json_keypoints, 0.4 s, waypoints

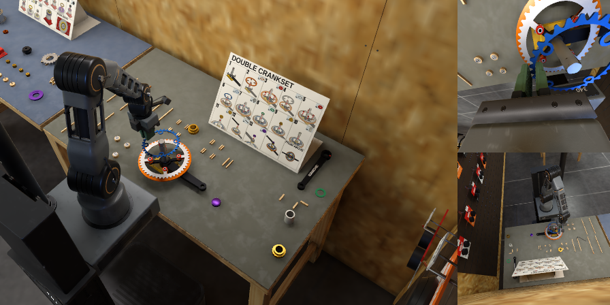R 350 88 145, 0 -6 -100, -4 -100 6, 11. Base. Camera -302 -723 1273, 51 36 -78, 58 -82 0
{"arm": {"points": [350.0, 95.2, 264.3, 351.1, 103.5, 143.7, 349.9, 73.0, 145.4]}, "base": [0.0, 0.0, 0.000]}

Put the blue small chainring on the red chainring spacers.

{"arm": {"points": [350.7, 98.4, 201.6, 351.9, 102.2, 81.2, 351.1, 81.8, 82.3]}, "base": [-0.2, 0.0, 0.000]}
